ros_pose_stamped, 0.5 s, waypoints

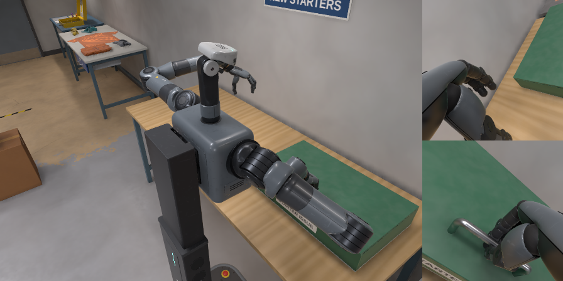R 414 -127 150, -4 0 -100, 100 1 -4, 0, tips 17 43 122, 24 52 124, 6 50 123, -13 54 120. L 491 390 423, 8 -5 -100, -82 56 -9, 72, tips 16 -3 124, 28 -91 124, 6 -91 124, -17 -91 121. Base. Camera -377 -724 1076, 42 71 -56, 84 -54 -6
right_pose: {position: {x: 0.4143, y: -0.1266, z: 0.1496}, orientation: {x: -0.705, y: -0.709, z: 0.014, w: 0.015}}
right_gripper: {position: 0.0000}
right_thumb: {thumb_x: 0.0171, thumb_y: 0.0427, thumb_z: 0.1221}
right_index: {index_x: 0.0240, index_y: 0.0522, index_z: 0.1237}
right_middle: {middle_x: 0.0056, middle_y: 0.0496, middle_z: 0.1227}
right_ring: {ring_x: -0.0132, ring_y: 0.0539, ring_z: 0.1201}
left_pose: {position: {x: 0.4907, y: 0.3896, z: 0.4230}, orientation: {x: -0.465, y: 0.884, z: -0.041, w: 0.022}}
left_gripper: {position: 0.0715}
left_thumb: {thumb_x: 0.0162, thumb_y: -0.0028, thumb_z: 0.1236}
left_index: {index_x: 0.0276, index_y: -0.0907, index_z: 0.1245}
left_middle: {middle_x: 0.0056, middle_y: -0.0909, middle_z: 0.1244}
left_ring: {ring_x: -0.0165, ring_y: -0.0908, ring_z: 0.1209}
base: {forward: 0.0000, left: 0.0000, turn_left: 0.000}

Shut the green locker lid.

right_pose: {position: {x: 0.4136, y: -0.1279, z: 0.1473}, orientation: {x: -0.705, y: -0.709, z: 0.014, w: 0.015}}
right_thumb: {thumb_x: 0.0190, thumb_y: 0.0594, thumb_z: 0.1148}
right_index: {index_x: 0.0230, index_y: 0.0367, index_z: 0.1168}
right_middle: {middle_x: 0.0056, middle_y: 0.0460, middle_z: 0.1208}
right_ring: {ring_x: -0.0132, ring_y: 0.0529, ring_z: 0.1197}
left_pose: {position: {x: 0.4894, y: 0.3892, z: 0.4237}, orientation: {x: -0.465, y: 0.884, z: -0.041, w: 0.023}}
left_gripper: {position: 0.0720}
left_thumb: {thumb_x: 0.0163, thumb_y: -0.0025, thumb_z: 0.1235}
left_index: {index_x: 0.0274, index_y: -0.0909, index_z: 0.1244}
left_middle: {middle_x: 0.0056, middle_y: -0.0911, middle_z: 0.1244}
left_ring: {ring_x: -0.0164, ring_y: -0.0910, ring_z: 0.1209}
